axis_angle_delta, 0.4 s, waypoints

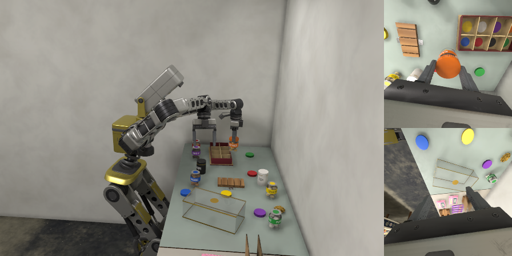R 387 -104 309, 14 -39 -91, 94 33 0, 84. L 490 271 206, 0 0 -100, -3 100 0, 55. Base. Camera 680 -1537 938, -23 91 -35, 97 25 2

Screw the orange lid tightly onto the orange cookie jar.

right position: 3.2 9.6 -8.2; rotation: -0.28 -0.25 0.93 44.4; gripper: 8.4
left position: 0.6 -2.7 -0.5; rotation: -0.01 0.00 1.00 49.9; gripper: 4.5
base: 0.0 0.0 0.0
